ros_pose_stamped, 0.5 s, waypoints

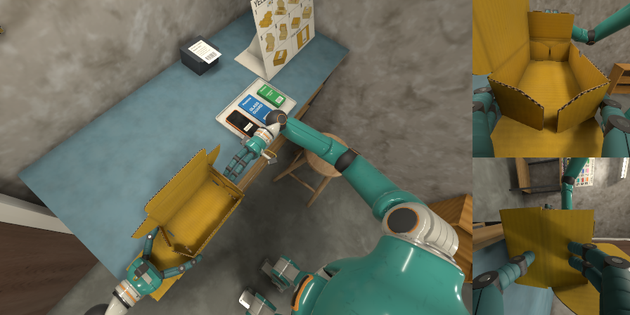R 486 -127 934, 0 98 -20, 0 20 98, 46, tips 0 -32 146, 12 31 146, -12 32 146. L 485 101 880, -3 -96 -27, -100 3 -1, 126, tips 0 73 146, 12 -78 144, -12 -77 145. Base. Camera 385 80 1552, 19 -39 -90, -78 -62 11
right_pose: {position: {x: 0.4857, y: -0.1266, z: 0.9341}, orientation: {x: 0.001, y: -0.773, z: -0.634, w: 0.001}}
right_gripper: {position: 0.0460}
right_thumb: {thumb_x: 0.0000, thumb_y: -0.0319, thumb_z: 0.1455}
right_index: {index_x: 0.0115, index_y: 0.0307, index_z: 0.1463}
right_middle: {middle_x: -0.0115, middle_y: 0.0318, middle_z: 0.1461}
left_pose: {position: {x: 0.4853, y: 0.1014, z: 0.8798}, orientation: {x: 0.554, y: -0.572, z: 0.423, w: 0.432}}
left_gripper: {position: 0.1261}
left_thumb: {thumb_x: 0.0000, thumb_y: 0.0734, thumb_z: 0.1460}
left_index: {index_x: 0.0115, index_y: -0.0777, index_z: 0.1442}
left_middle: {middle_x: -0.0115, middle_y: -0.0771, middle_z: 0.1446}
base: {forward: 0.0000, left: 0.0000, turn_left: 0.000}

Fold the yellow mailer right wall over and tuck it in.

right_pose: {position: {x: 0.4851, y: -0.1109, z: 0.9283}, orientation: {x: 0.001, y: -0.846, z: -0.533, w: 0.001}}
right_gripper: {position: 0.0418}
right_thumb: {thumb_x: 0.0000, thumb_y: -0.0271, thumb_z: 0.1445}
right_index: {index_x: 0.0115, index_y: 0.0284, index_z: 0.1459}
right_middle: {middle_x: -0.0115, middle_y: 0.0285, middle_z: 0.1457}
left_pose: {position: {x: 0.4847, y: 0.1010, z: 0.8799}, orientation: {x: 0.554, y: -0.572, z: 0.423, w: 0.432}}
left_thumb: {thumb_x: 0.0000, thumb_y: 0.0746, thumb_z: 0.1458}
left_index: {index_x: 0.0115, index_y: -0.0793, index_z: 0.1441}
left_middle: {middle_x: -0.0115, middle_y: -0.0764, middle_z: 0.1446}
base: {forward: -0.0002, left: 0.0000, turn_left: 0.000}
